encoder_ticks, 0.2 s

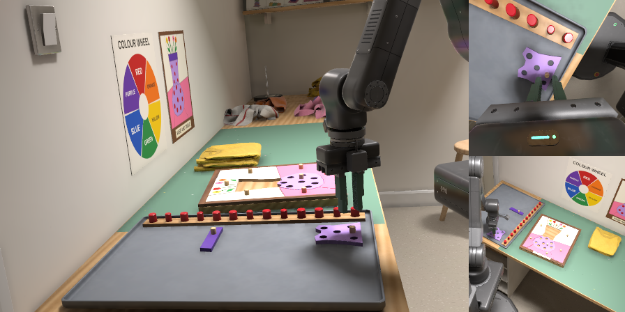R joints -12 38 116 -1 25 94, 405 5 69, 0 -1 -100, -99 -14 0, 21. Torso joints 430. Base. Camera 733 960 420, -11 -97 -23, -98 14 -10
1913,2482,3371,2039,2336,3122,21,430,0,0,2048

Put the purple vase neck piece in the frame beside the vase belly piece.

1905,2513,3371,2048,2304,3122,21,430,0,0,2048
